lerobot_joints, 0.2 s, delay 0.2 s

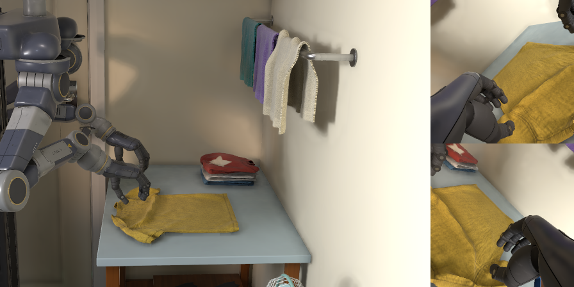R joints -74 -45 14 133 -35 -58 62, 297 -93 100, 26 8 -96, 92 27 27, 30, tips 15 24 124, 21 69 125, 4 70 125, -13 70 122, -28 72 110. L joints 7 -49 -9 135 18 -37 -31, 298 126 101, 27 -8 -96, -92 29 -28, 30, tips 15 -24 124, 21 -69 125, 4 -70 125, -13 -70 122, -28 -72 109. Torso joints 590. Base. Camera 312 -1672 740, 13 95 -29, 99 -12 5
{"right_j1.pos": -74.3, "right_j2.pos": -44.7, "right_j3.pos": 13.9, "right_j4.pos": 133.5, "right_j5.pos": -34.7, "right_j6.pos": -57.5, "right_j7.pos": 61.5, "right_grip.pos": 31, "right_thumb_x.pos": 15.1, "right_thumb_y.pos": 24.3, "right_thumb_z.pos": 124.1, "right_index_x.pos": 21.0, "right_index_y.pos": 69.4, "right_index_z.pos": 125.2, "right_middle_x.pos": 4.0, "right_middle_y.pos": 69.6, "right_middle_z.pos": 125.5, "right_ring_x.pos": -12.7, "right_ring_y.pos": 69.8, "right_ring_z.pos": 121.6, "right_little_x.pos": -27.9, "right_little_y.pos": 71.9, "right_little_z.pos": 109.5, "left_j1.pos": 6.9, "left_j2.pos": -48.8, "left_j3.pos": -8.7, "left_j4.pos": 134.8, "left_j5.pos": 17.7, "left_j6.pos": -37.1, "left_j7.pos": -31.0, "left_grip.pos": 32, "left_thumb_x.pos": 14.8, "left_thumb_y.pos": -24.2, "left_thumb_z.pos": 124.4, "left_index_x.pos": 20.7, "left_index_y.pos": -69.3, "left_index_z.pos": 125.1, "left_middle_x.pos": 3.7, "left_middle_y.pos": -69.9, "left_middle_z.pos": 125.1, "left_ring_x.pos": -12.7, "left_ring_y.pos": -69.7, "left_ring_z.pos": 121.7, "left_little_x.pos": -27.7, "left_little_y.pos": -72.2, "left_little_z.pos": 109.0, "t1.pos": 590.1, "forward.pos": 0.0, "left.pos": 0.0, "turn_left.pos": 0.0}

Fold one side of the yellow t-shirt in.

{"right_j1.pos": -76.0, "right_j2.pos": -40.4, "right_j3.pos": 18.1, "right_j4.pos": 132.1, "right_j5.pos": -28.8, "right_j6.pos": -60.0, "right_j7.pos": 56.3, "right_grip.pos": 68, "right_thumb_x.pos": 15.1, "right_thumb_y.pos": 5.0, "right_thumb_z.pos": 124.2, "right_index_x.pos": 21.0, "right_index_y.pos": 88.1, "right_index_z.pos": 125.3, "right_middle_x.pos": 4.0, "right_middle_y.pos": 87.2, "right_middle_z.pos": 125.5, "right_ring_x.pos": -12.7, "right_ring_y.pos": 87.4, "right_ring_z.pos": 121.7, "right_little_x.pos": -27.0, "right_little_y.pos": 88.7, "right_little_z.pos": 109.7, "left_j1.pos": 10.9, "left_j2.pos": -43.0, "left_j3.pos": -13.0, "left_j4.pos": 133.3, "left_j5.pos": 12.4, "left_j6.pos": -43.5, "left_j7.pos": -28.1, "left_grip.pos": 72, "left_thumb_x.pos": 14.7, "left_thumb_y.pos": -1.8, "left_thumb_z.pos": 124.4, "left_index_x.pos": 20.7, "left_index_y.pos": -91.9, "left_index_z.pos": 125.1, "left_middle_x.pos": 3.7, "left_middle_y.pos": -88.3, "left_middle_z.pos": 125.2, "left_ring_x.pos": -11.7, "left_ring_y.pos": -86.3, "left_ring_z.pos": 122.8, "left_little_x.pos": -26.7, "left_little_y.pos": -90.9, "left_little_z.pos": 108.1, "t1.pos": 590.1, "forward.pos": -0.2, "left.pos": 0.1, "turn_left.pos": 0.0}
